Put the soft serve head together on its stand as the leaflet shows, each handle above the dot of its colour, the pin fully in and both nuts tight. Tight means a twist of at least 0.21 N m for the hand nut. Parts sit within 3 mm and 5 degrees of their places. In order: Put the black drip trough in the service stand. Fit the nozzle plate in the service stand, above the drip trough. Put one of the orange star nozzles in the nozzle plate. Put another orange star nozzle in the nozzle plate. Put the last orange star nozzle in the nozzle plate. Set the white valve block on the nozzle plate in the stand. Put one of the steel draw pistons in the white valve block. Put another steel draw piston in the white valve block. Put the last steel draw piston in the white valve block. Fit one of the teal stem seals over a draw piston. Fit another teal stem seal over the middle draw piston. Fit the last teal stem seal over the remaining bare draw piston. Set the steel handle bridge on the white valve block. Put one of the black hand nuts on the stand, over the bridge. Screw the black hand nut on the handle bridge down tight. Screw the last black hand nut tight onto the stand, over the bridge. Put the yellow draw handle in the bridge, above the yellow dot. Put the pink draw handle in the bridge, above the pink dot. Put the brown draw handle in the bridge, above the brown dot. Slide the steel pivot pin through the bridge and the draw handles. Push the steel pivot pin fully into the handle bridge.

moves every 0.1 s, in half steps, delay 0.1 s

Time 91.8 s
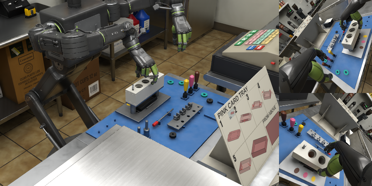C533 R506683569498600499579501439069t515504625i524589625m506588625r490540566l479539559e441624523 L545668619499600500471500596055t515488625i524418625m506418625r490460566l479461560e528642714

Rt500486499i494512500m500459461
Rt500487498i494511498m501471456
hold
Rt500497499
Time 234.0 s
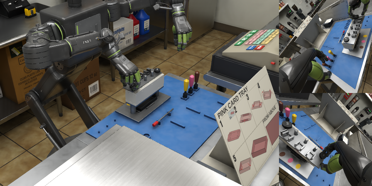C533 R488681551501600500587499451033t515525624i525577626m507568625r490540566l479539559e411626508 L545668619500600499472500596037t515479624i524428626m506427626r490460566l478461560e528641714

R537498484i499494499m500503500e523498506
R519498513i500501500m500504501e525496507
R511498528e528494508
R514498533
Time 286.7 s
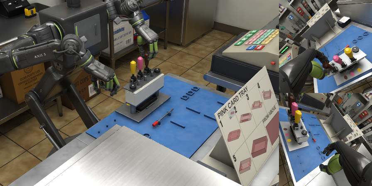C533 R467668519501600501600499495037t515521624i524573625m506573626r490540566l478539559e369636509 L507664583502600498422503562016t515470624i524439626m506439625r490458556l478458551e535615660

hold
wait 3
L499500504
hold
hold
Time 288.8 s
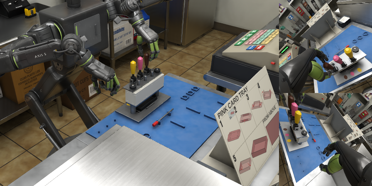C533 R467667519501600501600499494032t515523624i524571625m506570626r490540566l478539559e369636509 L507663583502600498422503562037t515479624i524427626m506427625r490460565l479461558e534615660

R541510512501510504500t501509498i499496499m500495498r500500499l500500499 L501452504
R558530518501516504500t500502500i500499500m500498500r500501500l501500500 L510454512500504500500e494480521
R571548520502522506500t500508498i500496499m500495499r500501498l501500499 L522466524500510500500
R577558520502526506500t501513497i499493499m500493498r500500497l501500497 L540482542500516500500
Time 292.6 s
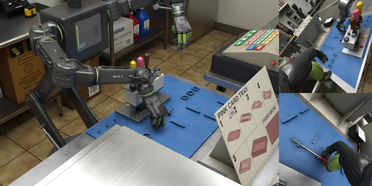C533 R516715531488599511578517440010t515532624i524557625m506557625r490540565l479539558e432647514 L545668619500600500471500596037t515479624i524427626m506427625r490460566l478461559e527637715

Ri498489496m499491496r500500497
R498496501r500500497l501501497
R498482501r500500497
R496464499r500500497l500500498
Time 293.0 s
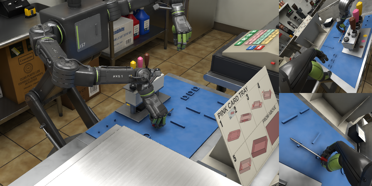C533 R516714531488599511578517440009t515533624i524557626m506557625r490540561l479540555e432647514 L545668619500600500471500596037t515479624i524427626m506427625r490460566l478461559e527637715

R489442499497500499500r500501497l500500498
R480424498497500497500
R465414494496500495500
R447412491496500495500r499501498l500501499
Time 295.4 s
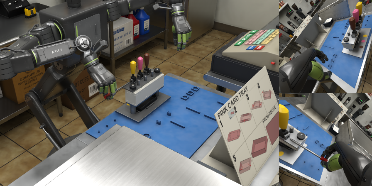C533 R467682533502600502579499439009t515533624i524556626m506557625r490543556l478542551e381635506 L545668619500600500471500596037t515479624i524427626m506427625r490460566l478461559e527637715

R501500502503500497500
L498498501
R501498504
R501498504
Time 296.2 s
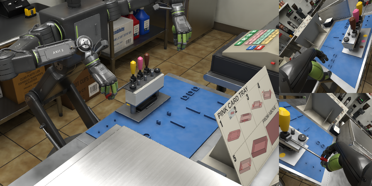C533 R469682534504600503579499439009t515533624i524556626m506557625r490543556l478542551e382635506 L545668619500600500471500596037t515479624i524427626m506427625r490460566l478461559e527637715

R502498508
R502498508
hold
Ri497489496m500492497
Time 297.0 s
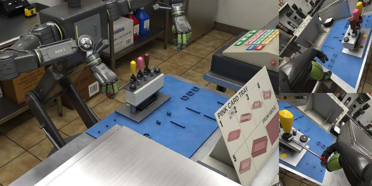C533 R470682535504600503579499439009t515533624i523557626m506557625r490543556l478542551e384635506 L545668619500600500471500596037t515479624i524427626m506427625r490460566l478461559e527637715

R505496509498500501500
R505496509
R505496509
R505498509t504521492
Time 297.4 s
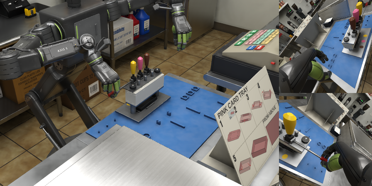C533 R471682537503600503579499439009t515533624i523557626m506557625r490543556l478542551e387634505 L545668619500600500471500596037t515479624i524427626m506427625r490460566l478461559e527637715

R505498509
R505498511
R505498511
R505498509
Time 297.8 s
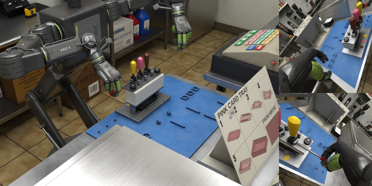C533 R472682539503600503579499439008t516534624i523557626m506557626r490543556l478542551e390633505 L545668619500600500471500596037t515479624i524427626m506427625r490460566l478461559e527637715

R505498509
R505498509
R505498509
R505498509
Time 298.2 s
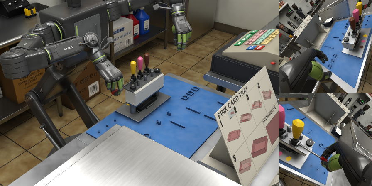C533 R474682541503600503579499439008t516534624i523557626m506557626r490543556l478542551e393633505 L545668619500600500471500596037t515479624i524427626m506427625r490460566l478461559e527637715

R505498511
R505498509
R505498509
R505498509
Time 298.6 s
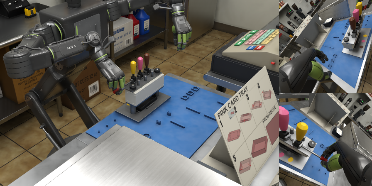C533 R476682543503600503579499439008t516534624i523557626m506557626r490543556l478542551e396633505 L545668619500600500471500596037t515479624i524427626m506427625r490460566l478461559e527637715

R505498509
R505498509e513490502
R505498509
R505496509
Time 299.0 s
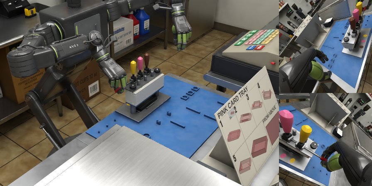C533 R477682545503600503579499439008t516534624i523557626m506557626r490543556l478542551e399632506 L545668619500600500471500596037t515479624i524427626m506427625r490460566l478461559e527637715

R505498509
R505498509
R505498509
R505498509
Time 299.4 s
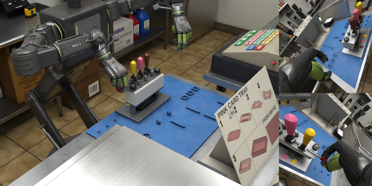C533 R479682546503600503579499439008t516534624i523557626m506557626r490543556l478542551e402631506 L545668619500600500471500596037t515479624i524427626m506427625r490460566l478461559e527637715

R505498509
R505498509
R505498509
R505498509
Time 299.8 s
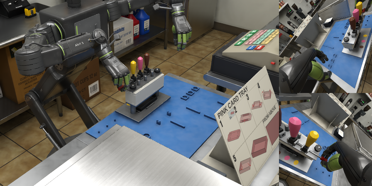C533 R480682548503600503579499439008t516534624i523557626m506557626r490543556l478542551e405630506 L545668619500600500471500596037t515479624i524427626m506427625r490460566l478461559e527637715

R505498509
R505498509
hold
hold
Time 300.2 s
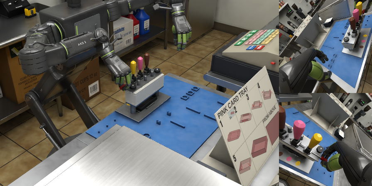C533 R482682550503600503579499439008t516534624i523557626m506557626r490543556l478542551e409630507 L545668619500600500471500596037t515479624i524427626m506427625r490460566l478461559e527637715

R498498501
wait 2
Rt501510497i499494498m500496498
Rt501500500i500499500m500499500
Rt500498500i500502500m500502500
Rt500497500i500504500m500504500
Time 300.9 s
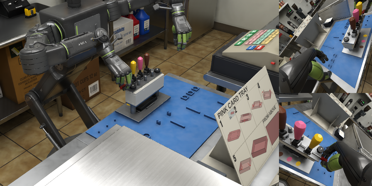C533 R482682550503600503579499439010t515532624i524557626m506557626r490543556l478542551e409630507 L545668619500600500471500596037t515479624i524427626m506427625r490460566l478461559e527637715

Rt500495500i500510500m500509500r500499502l500499501
Rt500495500i500507500m500507500r500496504l501497503
Rt500499500r500499505l501498505
Rr500499503
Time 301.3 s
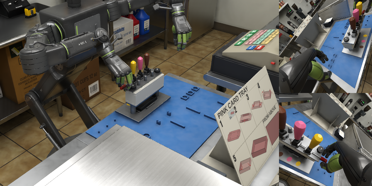C533 R482682550503600503579499439023t515527625i524565626m506565626r490542558l478540552e409630507 L545668619500600500471500596037t515479624i524427626m506427625r490460566l478461559e527637715

R494498494498500501500m500499500r500501504l500500502
R486496483497500503500l500500502
R478496477497500505500i500499500r500500503
R472498477l501500502
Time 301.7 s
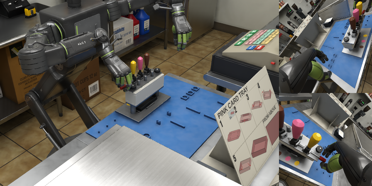C533 R481681549502600501579499439023t515528624i524566626m506565626r490541563l478539556e407630507 L545668619500600500471500596037t515479624i524427626m506427625r490460566l478461559e527637715

R470498484r500500502
R470498497r500500502l500500502
R475498508r500499501
R483498514r500499501l500500501
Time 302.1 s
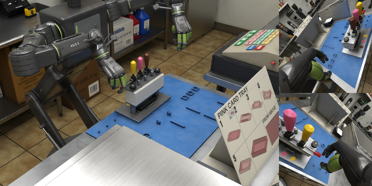C533 R475681546501600501579500439022t515528624i523565626m506565626r490541565l479539559e400631506 L545668619500600500471500596037t515479624i524427626m506427625r490460566l478461559e527637715

R491498511
hold
hold
hold
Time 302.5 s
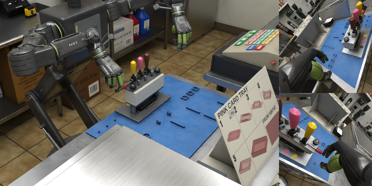C533 R473681547501600501579500439022t515528624i523565626m506565626r490540566l479539559e400631506 L545668619500600500471500596037t515479624i524427626m506427625r490460566l478461559e527637715

R499498503
R502498506
R505500509e513490502
R505500509
R505498509
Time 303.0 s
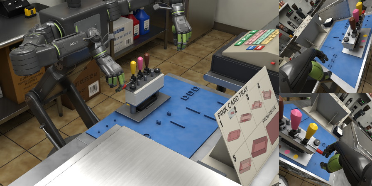C533 R474682549500600501579500439022t515528624i523565626m506565626r490540566l479539559e402630506 L545668619500600500471500596037t515479624i524427626m506427625r490460566l478461559e527637715

R503498510
R502498508
R504498507
R505498509
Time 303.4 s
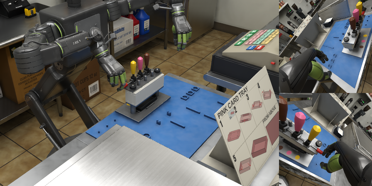C533 R475681550500600501579500439022t515528624i523565626m506565626r490540566l479539559e405629507 L545668619500600500471500596037t515479624i524427626m506427625r490460566l478461559e527637715

R505498509
R505498509
R505498509
R503498510
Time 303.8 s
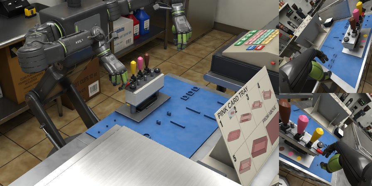C533 R477681552500600501579500438022t515528624i523565626m506565626r490540566l479539559e408629507 L545668619500600500471500596037t515479624i524427626m506427625r490460566l478461559e527637715

R502498508
R504498507
R505498509
R505498509
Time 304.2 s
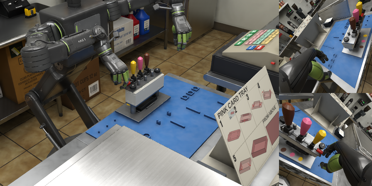C533 R478681554500600501579500439022t515528624i523565626m506565626r490540566l479539559e411628508 L545668619500600500471500596037t515479624i524427626m506427625r490460566l478461559e527637715

R504498507
R504498507
R503498510
R503500510
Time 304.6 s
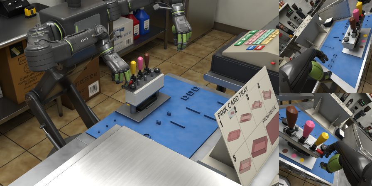C533 R479681556500600501579500439022t515528624i523565626m506565626r490540566l479539559e414628509 L545668619500600500471500596037t515479624i524427626m506427625r490460566l478461559e527637715

R505500509
R497498499i501501500
R496498499
Ri501502499
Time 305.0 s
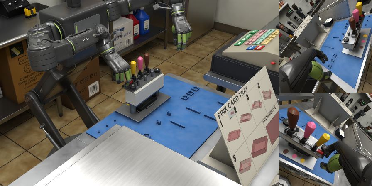C533 R480681556500600501579500438022t515528624i523564626m506565626r490540566l479539559e415628509 L545668619500600500471500596037t515479624i524427626m506427625r490460566l478461559e527637715

Ri501501499
hold
hold
R492496496
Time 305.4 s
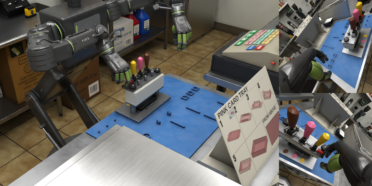C533 R480681556500600501579500438022t515528624i524565625m506565626r490540566l479539559e415628509 L545668619500600500471500596037t515479624i524427626m506427625r490460566l478461559e527637715

R486494490
R485494486i500500501
R485494484498498501500t500494500i500506501m500507500
R488482487498496501500t500489500i499511500m500512499
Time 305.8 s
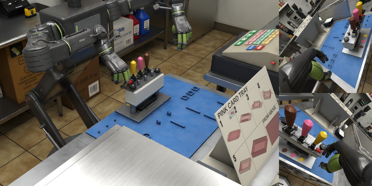C533 R478681554500600501579500439023t515528624i524566625m506565626r490540566l479539559e411628508 L545668619500600500471500596037t515479624i524427626m506427625r490460566l478461559e527637715

R492470488499492498500
R489460472499484498500m500505500
R483458453500476500500
R477462440500470500500
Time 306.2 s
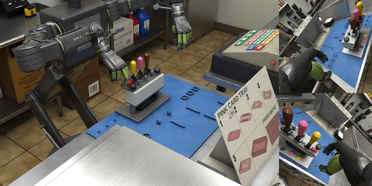C533 R476675550501600500583499444044t515518624i523577625m506576625r490540566l479539559e403627507 L545668619500600500471500596037t515479624i524427626m506427625r490460566l478461559e527637715

R476468436502466499500
R478474436500464500500
R478478436500464500500
R479480439500468500500
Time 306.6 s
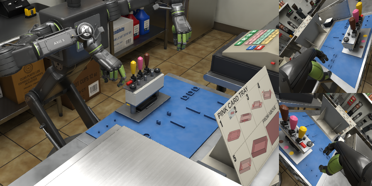C533 R472668537501600500594499466045t515517624i523577625m506577625r490540566l479539559e383632506 L545668619500600500471500596037t515479624i524427626m506427625r490460566l478461559e527637715

R480484441500470500500
R481492447500474500500
R483500453499480498500
R488510468497486499500
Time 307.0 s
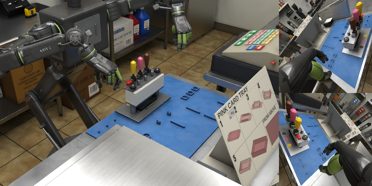C533 R468665524501600501599499488045t515517624i523577625m506577625r490540566l479539559e372636508 L545668619500600500471500596037t515479624i524427626m506427625r490460566l478461559e527637715

R493514485498492501500
R496510495
R498502501500498500500
hold
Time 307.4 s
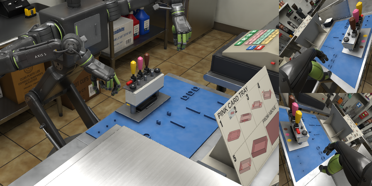C533 R467668519501600500600499495045t515517624i523577625m506577625r490540566l479539559e369637509 L545668619500600500471500596037t515479624i524427626m506427625r490460566l478461559e527637715

hold
hold
hold
hold
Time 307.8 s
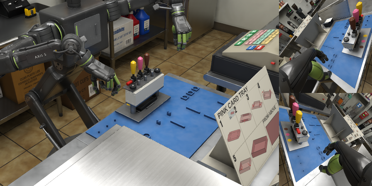C533 R467668519501600500600499496045t515517624i523577625m506577625r490540566l479539559e369637509 L545668619500600500471500596037t515479624i524427626m506427625r490460566l478461559e527637715

R499498503
hold
hold
hold
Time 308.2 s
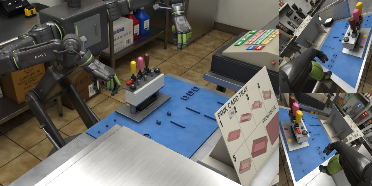C533 R467668520501600500600499496045t515517624i523577625m506577625r490540566l479539559e369637509 L545668619500600500471500596037t515479624i524427626m506427625r490460566l478461559e527637715

done
